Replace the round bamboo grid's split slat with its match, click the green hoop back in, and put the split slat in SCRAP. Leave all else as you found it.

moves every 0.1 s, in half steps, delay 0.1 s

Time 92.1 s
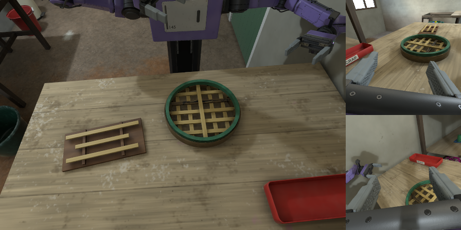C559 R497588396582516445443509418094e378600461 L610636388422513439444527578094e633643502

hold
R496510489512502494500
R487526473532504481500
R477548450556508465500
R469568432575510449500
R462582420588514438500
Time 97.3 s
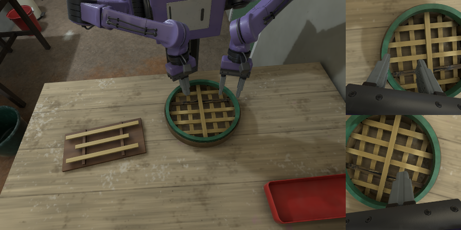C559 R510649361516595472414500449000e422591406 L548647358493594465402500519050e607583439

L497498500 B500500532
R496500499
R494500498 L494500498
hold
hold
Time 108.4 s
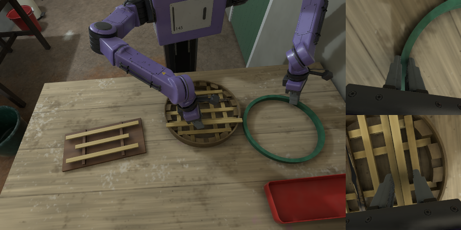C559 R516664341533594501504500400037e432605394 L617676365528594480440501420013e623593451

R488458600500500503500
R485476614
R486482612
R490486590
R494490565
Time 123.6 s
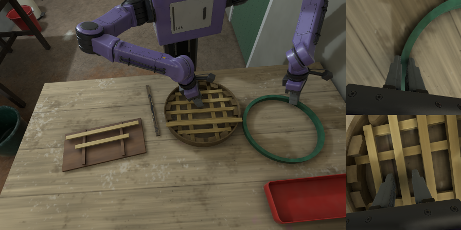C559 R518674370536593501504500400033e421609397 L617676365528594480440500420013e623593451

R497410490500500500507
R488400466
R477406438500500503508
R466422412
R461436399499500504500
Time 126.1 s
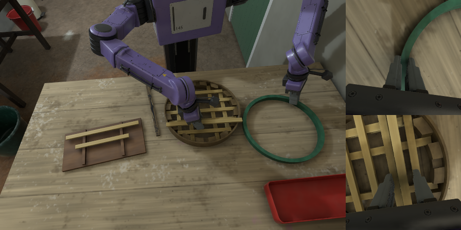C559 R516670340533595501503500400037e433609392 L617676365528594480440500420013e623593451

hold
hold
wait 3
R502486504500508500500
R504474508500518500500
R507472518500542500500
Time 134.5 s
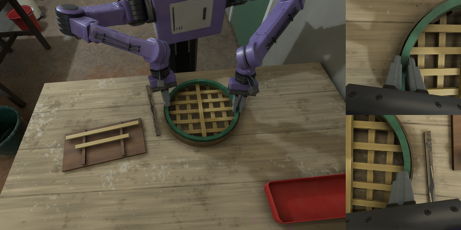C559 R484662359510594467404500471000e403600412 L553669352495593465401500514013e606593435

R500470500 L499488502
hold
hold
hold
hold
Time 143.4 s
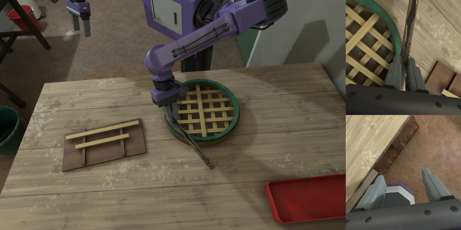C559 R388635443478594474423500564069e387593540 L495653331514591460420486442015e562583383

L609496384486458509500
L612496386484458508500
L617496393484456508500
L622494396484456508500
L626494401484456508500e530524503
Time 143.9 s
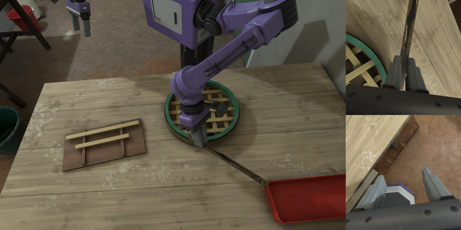C559 R388635443478594474423500564069e387593540 L519652307520588457443475422015e572590383

L628494405483454510500e526522502
L631494411483454510500
L636494414483452510500
L638494418483452510500
L638494421484452508500
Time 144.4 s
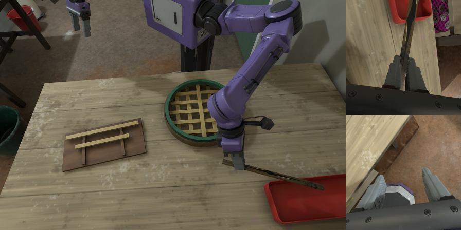C559 R388635443478594474423500564069e387593540 L547651288529585455474462411015e577595383

L637494423484452508500
L631494428484456508500
L607494440487464508500
L579494457489474504500
L543494475493484502500
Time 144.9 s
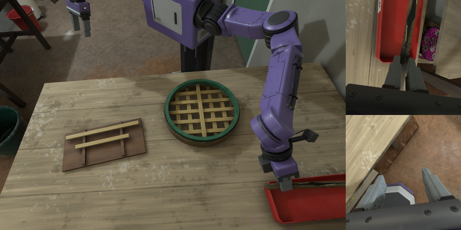C559 R388635443478594474423500564069e387593540 L571650276536583457502453412015e576600380

L520496487
L505498496
hold
hold
L516510495501498498500
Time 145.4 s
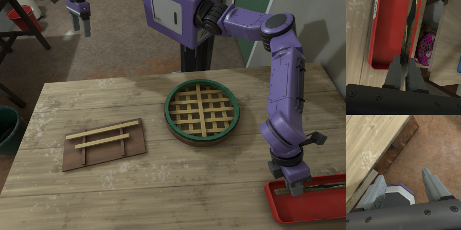C559 R388635443478594474423500564069e387593540 L575650273537582457507451413015e574601379

L534526488503498500500
L552554481506496499500
L558580479
L545596483503498500500
L526600492
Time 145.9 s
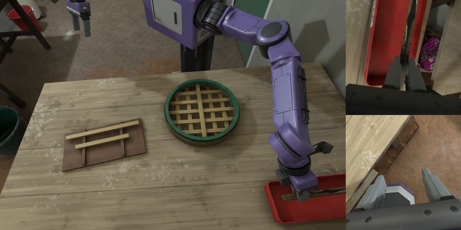C559 R388635443478594474423500564069e387593540 L583660270538583460508454412015e572605376

L510584497
L502564501500500500500
L500536500
hold
L500504500
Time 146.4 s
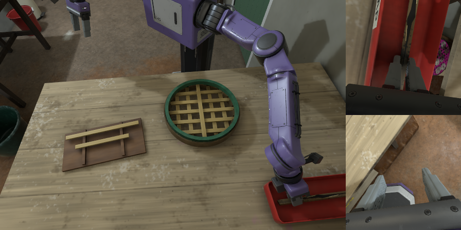C559 R388635443478594474423500564069e387593540 L585675270538584461509454411015e571612373

hold
hold
L500500500500500500511
hold
hold
hold
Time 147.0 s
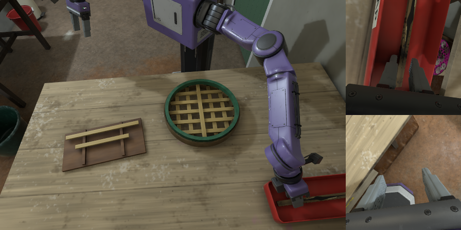C559 R388635443478594474423500564069e387593540 L585675270538584461509454412026e571612373

L500490503
L499474504
L500448507500500500503
L499424512500500500503
L498404523500500503529
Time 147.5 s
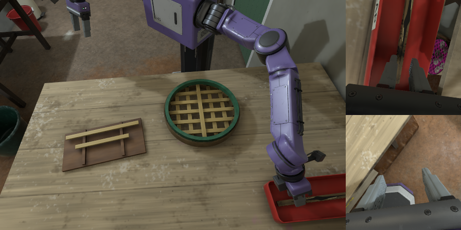C559 R388635443478594474423500564069e387593540 L585668271538584461509454411029e573610375

L495396541500500507500e550464540
L490406550500500510525e565500541
L489426549499500512500e568560533
L491444543500500510500e551596518
L497452538500498510500
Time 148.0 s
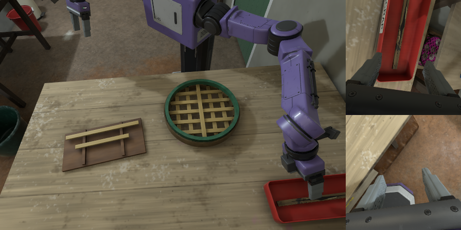C559 R388635443478594474423500564069e387593540 L583649280532586460511454412080e585614382

L503454537500498510500
L501456538498498509500
L499460534498498509500
L499476524
hold
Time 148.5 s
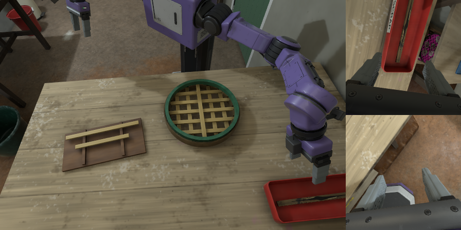C559 R388635443478594474423500564069e387593540 L583641287527587459515454412080e588625384

hold
hold
hold
hold
hold
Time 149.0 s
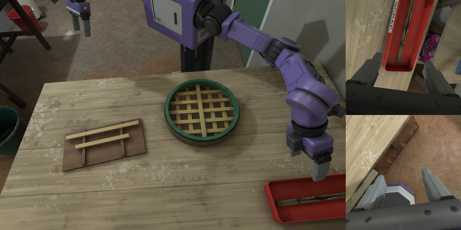C559 R388635443478594474423500564069e387593540 L583640287527587459515455412080e588626384

hold
hold
hold
hold
hold
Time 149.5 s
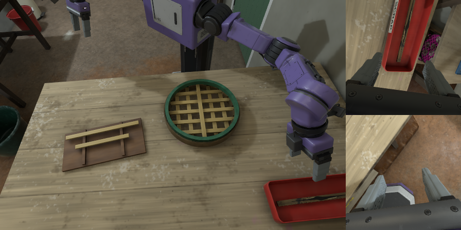C559 R388635443478594474423500564069e387593540 L583640287527587460515455412080e588626384

done
